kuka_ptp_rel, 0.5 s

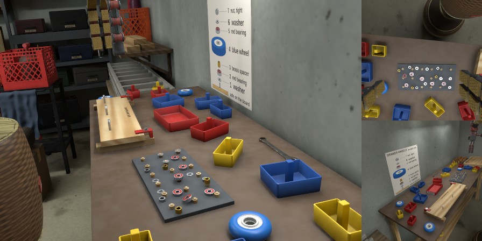R joints 39 -2 16 103 0 63 -39, 398 -301 319, 0 0 -100, 0 100 0, 132. Torso joints 247. Base. Camera 274 -959 387, 35 88 -31, 92 -39 -7

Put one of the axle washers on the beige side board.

PTP_REL {A1 -1.95, A2 2.39, A3 0.79, A4 -1.22, A5 -0.01, A6 -1.84, A7 2.47}
